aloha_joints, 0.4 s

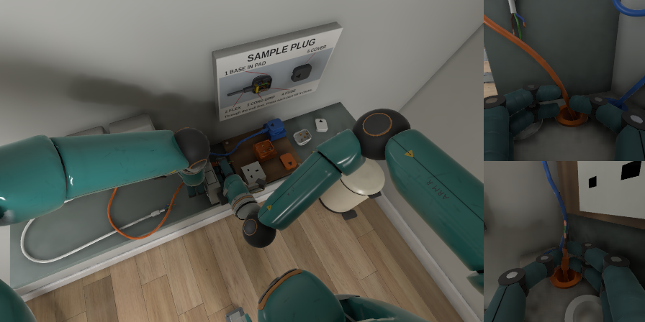R joints 90 23 -109 107 5 -90 -51, 512 18 45, 93 9 -34, -35 3 -94, 3, tips 0 -10 146, 12 9 146, -12 11 147. L joints 113 41 -116 99 -90 53 78, 502 100 44, 24 6 -97, 97 -4 24, 9, tips 0 14 129, 12 -12 130, -12 -12 131. Torso joints 482. Base. Camera 212 94 633, 43 -21 -88, -35 -93 5
[1.971, 0.712, -2.020, 1.719, -1.569, 0.916, 1.364, 0.07, 0.000, 0.014, 0.129, 0.012, -0.012, 0.130, -0.012, -0.012, 0.131, 1.577, 0.407, -1.898, 1.876, 0.086, -1.574, -0.895, 0.02, 0.000, -0.010, 0.146, 0.012, 0.009, 0.146, -0.012, 0.011, 0.147, 0.482, 0.000, 0.000, 0.000]

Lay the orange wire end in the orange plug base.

[1.970, 0.712, -2.020, 1.719, -1.569, 0.916, 1.363, 0.00, 0.000, 0.009, 0.129, 0.012, -0.007, 0.130, -0.012, -0.007, 0.131, 1.576, 0.426, -1.905, 1.895, 0.077, -1.574, -0.890, 0.00, 0.000, 0.001, 0.141, 0.012, 0.003, 0.144, -0.012, 0.001, 0.143, 0.482, 0.000, 0.000, 0.000]
